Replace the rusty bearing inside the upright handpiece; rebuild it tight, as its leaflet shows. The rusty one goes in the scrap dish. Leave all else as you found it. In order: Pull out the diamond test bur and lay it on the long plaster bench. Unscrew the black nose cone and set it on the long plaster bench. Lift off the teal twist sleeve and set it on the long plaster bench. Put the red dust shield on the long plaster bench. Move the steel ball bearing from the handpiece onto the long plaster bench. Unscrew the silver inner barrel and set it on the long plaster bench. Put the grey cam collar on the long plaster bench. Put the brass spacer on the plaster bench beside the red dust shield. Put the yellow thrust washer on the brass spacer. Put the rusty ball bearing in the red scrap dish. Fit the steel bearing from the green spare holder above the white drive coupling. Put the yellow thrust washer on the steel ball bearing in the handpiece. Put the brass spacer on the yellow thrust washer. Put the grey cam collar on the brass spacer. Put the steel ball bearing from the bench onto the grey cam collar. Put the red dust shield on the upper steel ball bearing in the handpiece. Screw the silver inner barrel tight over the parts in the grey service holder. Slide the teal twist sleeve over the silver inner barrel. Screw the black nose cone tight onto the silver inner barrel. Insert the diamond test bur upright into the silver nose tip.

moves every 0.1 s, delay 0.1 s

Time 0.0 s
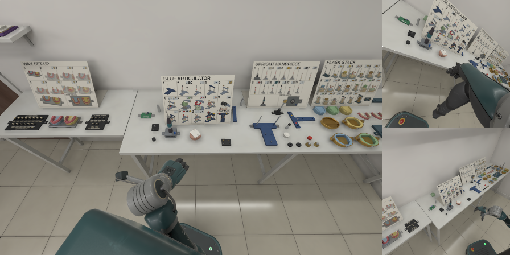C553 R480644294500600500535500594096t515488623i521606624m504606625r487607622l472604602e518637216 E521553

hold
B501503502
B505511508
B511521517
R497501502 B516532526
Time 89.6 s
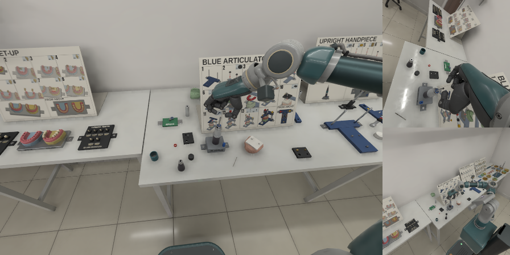C549 R523588336500600500407500537012t518528606i518567608m506543574r490540566l479539560e609536278 E494549

R499520499500500500500
R500519499
R499515499
R499511499
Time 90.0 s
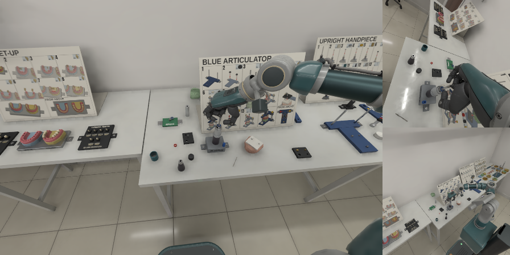C549 R523598336501600500407501537012t518528606i518567608m506543574r490540566l479539560e610539279 E494549

R499508499
R499506499
R499503499
R499501499
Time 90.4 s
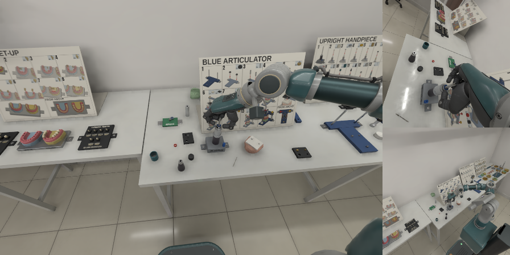C549 R523601336501600500407501537012t518528606i518567608m506543574r490540566l479539560e609540280 E494549

hold
R499500499t500503500i500497500
Rt500505500i500495500
hold
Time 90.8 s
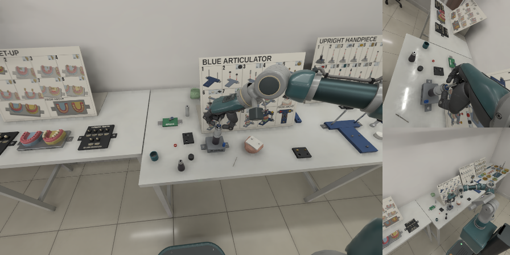C549 R523601336501600500407501537010t518529606i518565608m506543574r490540566l479539560e609540280 E494549

Ri501495500
Ri501495500
Rt500496500i501495500
Rt500499499i500499499
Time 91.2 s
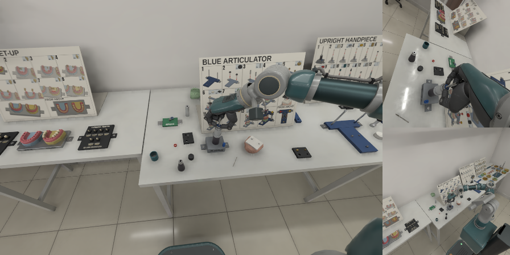C549 R523601336500600500407500537005t518531607i518560609m507543574r490540566l479539560e609540280 E494549

Rt500501499i500499499m500500498r500501498l500501498
Rt500503499i500498498m500500497r500500497l501500497
Rm500500497
Ri500497499m500500497r500500497l500500498
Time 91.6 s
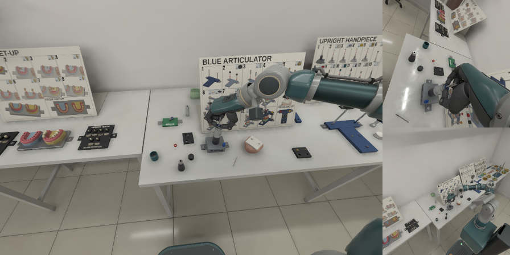C549 R523601336501600500407501537004t518532606i518559608m507543571r490540563l479539557e609540280 E494549

Rm500500497l500501498
hold
Rr500501499
R499497499e500497499
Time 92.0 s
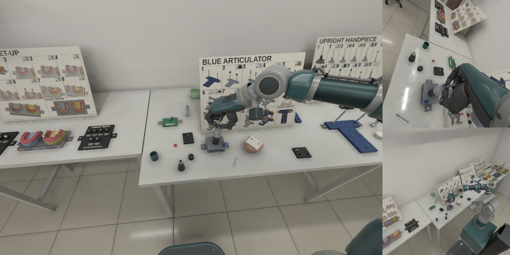C549 R523601336501600500407501537004t518532606i518559608m507543568r490540561l479540555e610540280 E494549

R499494499e501497498
R500490499e500496498
R500488498t500501500i501497499
R499485498
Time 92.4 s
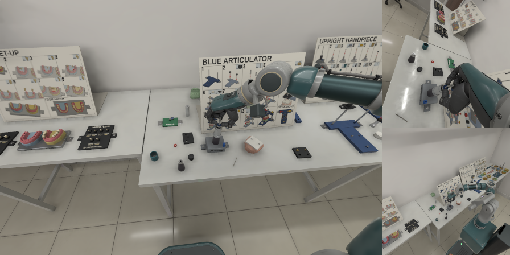C549 R523598336501600500407500537003t518533606i518559608m507543568r491541561l479540555e609538279 E494549

R499482499t500502500i500498499
R499481500i500498500
R499481499t500504501i500496501m500500506r500499505l500499504
R499483499t499504501
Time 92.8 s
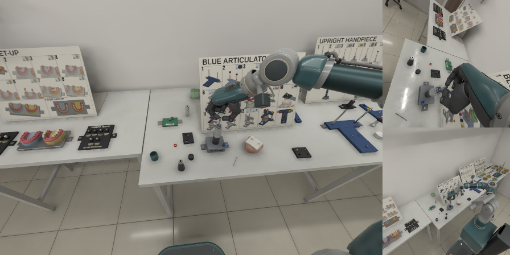C549 R523590336500600500407500537000t518535606i519555607m507543569r491541562l479540556e609536278 E494549

R499485498t500504500i501496500l500499504
R498490497t500503500i500497500
Rt500504500
Ri500499500
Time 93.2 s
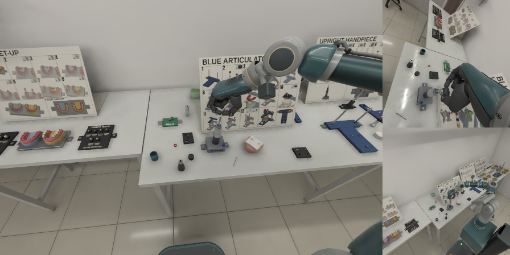C549 R523586335500600500407500537000t518538606i519552608m507543574r491540566l479539560e609535278 E494549

Rt500499500i500504500
Rt500493499i499509499
Rt500488500i498514499
Rt500489501
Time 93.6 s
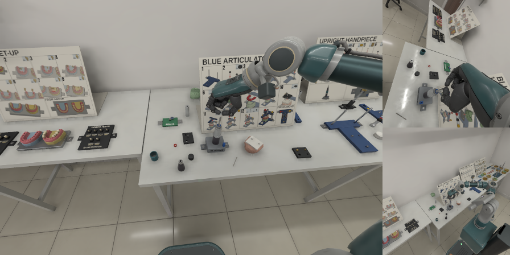C549 R523586335500600500407500537002t517534606i518560608m507543574r491540566l479539560e609535278 E494549

hold
Rt500497500
hold
R499504499t500500499
R499509499
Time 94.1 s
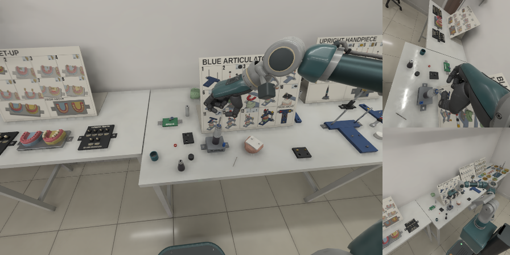C549 R523586335500600500407500537013t517527607i517567608m507543574r491540566l479539560e609535278 E494549

R499515499
R499519499
R499521499
R499520499
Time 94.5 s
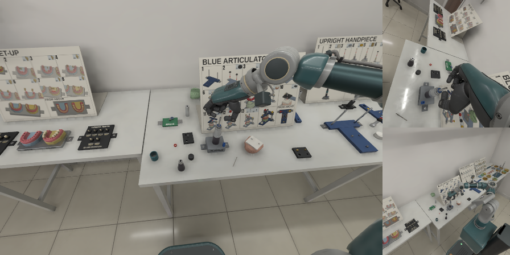C549 R522592335501600500407501537012t517527606i517567608m507543574r491540566l479539560e610537279 E494549

R499516499
R499511499
R499507499
R499505499m499500500
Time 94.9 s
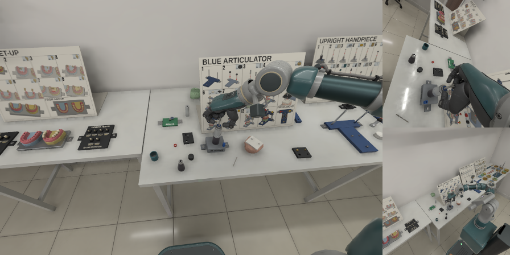C549 R522599335500600500407501537012t517527606i517567608m507543574r491540566l479539560e610540279 E494549

R499504499
R499503499
hold
hold
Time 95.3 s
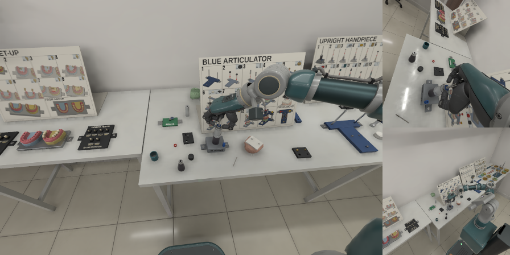C549 R522601336501600500407501537012t517527606i517567608m506543574r491540566l479539560e610540280 E494549

Rt500502500i500498500
Rt500505500i500495500
hold
Ri501495500
Ri501495500
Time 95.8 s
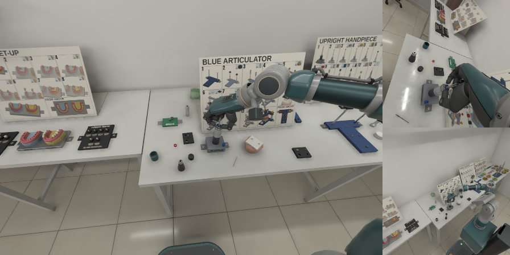C549 R522601336501600500407501537006t517532607i518562608m506543574r491540566l479539560e609540280 E494549

Rt500497500i501495500
Rt500496500i500495500
Rt500500499i500499499
Rt500503499i500499498m501500498r499501498l500501498
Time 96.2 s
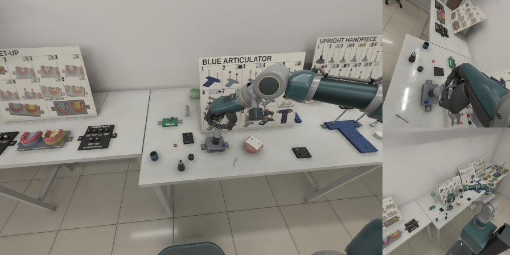C549 R522601336501600500407500537006t517529606i518558608m506543574r491540566l479539560e610540280 E494549

Rm501500497r500500497l501500497
Ri500498499
Rm500500497r500500497l500500498
Rm500500497l500501498
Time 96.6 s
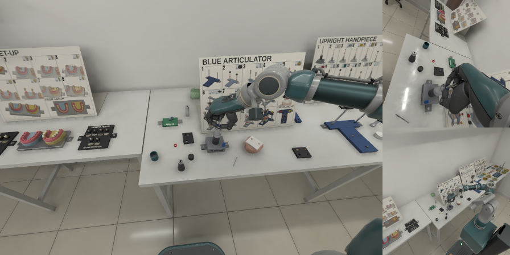C549 R522601336501600500407501537004t517532606i518559607m507543571r491540563l479539557e610540280 E494549

hold
Rr500501499
hold
hold
R498500499
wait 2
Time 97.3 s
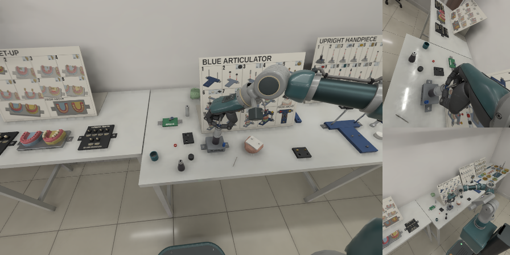C549 R522601336501600500407501537004t518532606i518559608m507543569r490541561l479540555e609540280 E494549

R499497499e500497499
R499494499e501497498
R499490498e501496497
R499487498
